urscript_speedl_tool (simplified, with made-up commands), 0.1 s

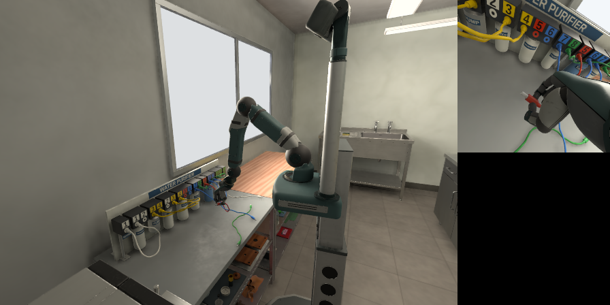R -73 615 1145, -2 96 -28, -63 20 75, 0, tips 18 36 105, 19 58 107, 6 45 63. Base. Camera 768, -1 25 97, 100 4 0

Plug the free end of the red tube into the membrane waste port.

speedl(in_tool([0.081, 0.069, -0.090, 0.16, 0.31, 0.61]), a=5)
rq_move(255)
set_thumb([0.000, 0.000, 0.000])
set_index([0.000, 0.000, 0.000])
set_middle([0.000, 0.000, 0.000])
set_base([0.000, 0.000, 0.00])
